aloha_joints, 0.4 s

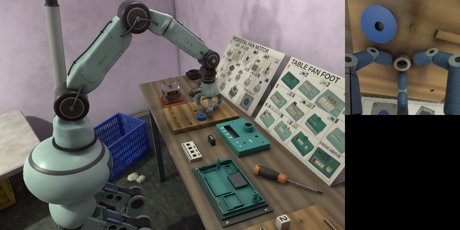R joints -4 31 91 -1 48 -67, 519 38 30, 0 0 -100, 32 95 0, 39, tips 0 -27 132, 24 14 133, -24 14 133. Torso joints 190. Base. Camera 107 -934 633, 20 84 -50, 95 -29 -9
[-0.069, 0.548, 1.581, -0.012, 0.831, -1.173, 0.27, 0.000, -0.027, 0.132, 0.024, 0.014, 0.133, -0.024, 0.014, 0.133, 0.190, 0.000, 0.000, 0.000]

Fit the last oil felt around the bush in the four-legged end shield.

[-0.069, 0.550, 1.580, -0.012, 0.829, -1.172, 0.19, 0.000, -0.022, 0.132, 0.019, 0.011, 0.132, -0.019, 0.011, 0.132, 0.190, 0.000, 0.000, 0.000]
